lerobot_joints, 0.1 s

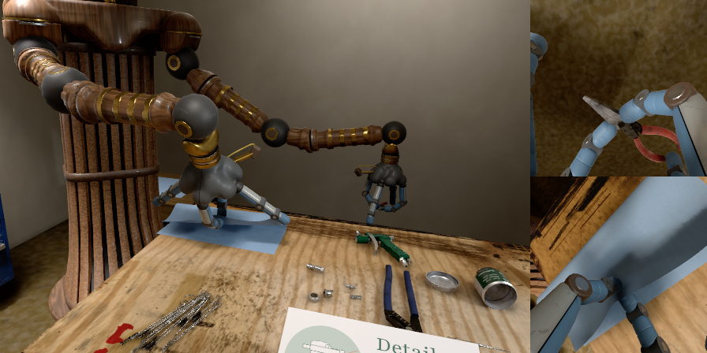R joints -1 81 -71 31 96 -98 77, 815 73 910, -33 34 -88, 62 -62 -47, 0, tips 0 -8 177, 152 0 151, 0 12 178, -152 0 151. L joints 39 55 5 47 -4 -101 -20, 693 769 762, 0 0 -100, -92 -39 0, 12, tips 0 15 161, 115 0 177, 0 -16 161, -116 0 176. Torso joints 252. Camera 1556 -275 1269, -81 51 -30, 52 85 5
{"right_j1.pos": -0.8, "right_j2.pos": 80.6, "right_j3.pos": -71.0, "right_j4.pos": 30.7, "right_j5.pos": 96.4, "right_j6.pos": -97.7, "right_j7.pos": 76.8, "right_grip.pos": 0, "right_thumb_x.pos": 0.0, "right_thumb_y.pos": -7.5, "right_thumb_z.pos": 177.3, "right_index_x.pos": 152.5, "right_index_y.pos": 0.0, "right_index_z.pos": 151.1, "right_middle_x.pos": -0.4, "right_middle_y.pos": 11.7, "right_middle_z.pos": 177.6, "right_ring_x.pos": -152.4, "right_ring_y.pos": 0.0, "right_ring_z.pos": 151.1, "left_j1.pos": 39.0, "left_j2.pos": 54.9, "left_j3.pos": 4.7, "left_j4.pos": 47.1, "left_j5.pos": -3.8, "left_j6.pos": -101.4, "left_j7.pos": -19.8, "left_grip.pos": 6, "left_thumb_x.pos": 0.0, "left_thumb_y.pos": 15.1, "left_thumb_z.pos": 161.0, "left_index_x.pos": 115.5, "left_index_y.pos": 0.0, "left_index_z.pos": 176.9, "left_middle_x.pos": 0.3, "left_middle_y.pos": -16.1, "left_middle_z.pos": 160.7, "left_ring_x.pos": -115.9, "left_ring_y.pos": -0.2, "left_ring_z.pos": 176.4, "t1.pos": 252.2}

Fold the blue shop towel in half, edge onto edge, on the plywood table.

{"right_j1.pos": -3.9, "right_j2.pos": 81.9, "right_j3.pos": -71.2, "right_j4.pos": 23.0, "right_j5.pos": 96.0, "right_j6.pos": -98.7, "right_j7.pos": 72.8, "right_grip.pos": 0, "right_thumb_x.pos": 0.0, "right_thumb_y.pos": -2.7, "right_thumb_z.pos": 175.2, "right_index_x.pos": 152.3, "right_index_y.pos": 0.0, "right_index_z.pos": 151.4, "right_middle_x.pos": -0.4, "right_middle_y.pos": -2.7, "right_middle_z.pos": 168.4, "right_ring_x.pos": -152.3, "right_ring_y.pos": 0.0, "right_ring_z.pos": 151.4, "left_j1.pos": 39.0, "left_j2.pos": 54.9, "left_j3.pos": 4.7, "left_j4.pos": 47.2, "left_j5.pos": -3.9, "left_j6.pos": -101.5, "left_j7.pos": -19.8, "left_grip.pos": 0, "left_thumb_x.pos": 0.0, "left_thumb_y.pos": 3.8, "left_thumb_z.pos": 152.5, "left_index_x.pos": 115.4, "left_index_y.pos": 0.0, "left_index_z.pos": 176.9, "left_middle_x.pos": 0.0, "left_middle_y.pos": 1.4, "left_middle_z.pos": 147.3, "left_ring_x.pos": -115.9, "left_ring_y.pos": -0.2, "left_ring_z.pos": 176.3, "t1.pos": 252.2}
